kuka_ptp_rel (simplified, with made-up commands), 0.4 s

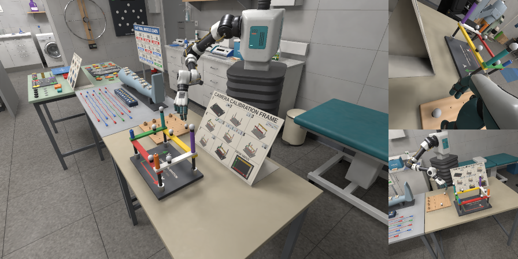R joints -36 54 127 30 -44 20, 308 -332 904, -1 1 -100, 96 27 -1, 52, tips 15 13 124, 23 80 126, 7 80 125, -10 40 66, -21 39 59. Torso joints 449. Base. Camera 1278 182 1466, -77 -37 -52, -41 91 -4

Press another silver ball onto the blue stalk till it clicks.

PTP_REL {A1 1.56, A2 -6.79, A3 -2.92, A4 -0.25, A5 -0.46, A6 -6.42}
GRIP(52.0)
